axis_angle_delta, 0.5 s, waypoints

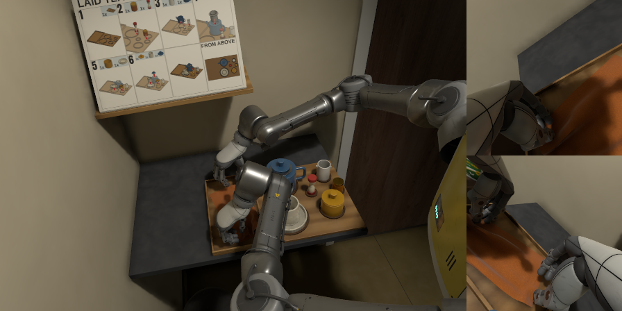R 654 -305 933, 0 0 -100, 79 61 0, 24, tips 15 30 134, 25 71 135, 7 71 135, -11 71 131. L 590 -120 908, -19 -10 -98, -83 -52 21, 6, tips 17 -39 134, 25 -61 135, 7 -62 135, -11 -63 131. Base. Camera 368 418 1744, 26 -70 -67, -96 -25 -11

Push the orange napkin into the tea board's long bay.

right position: 0.0 0.0 0.0; gripper: 2.4; thumb: 0.0 0.0 0.0; index: 0.0 0.0 0.0; middle: 0.0 0.1 0.0; ring: 0.0 0.0 -0.1
left position: -1.0 -0.4 -0.2; rotation: -0.18 0.42 0.89 1.1; gripper: 0.7; thumb: 0.0 0.0 0.0; index: 0.0 -0.3 0.1; middle: 0.0 0.0 0.0
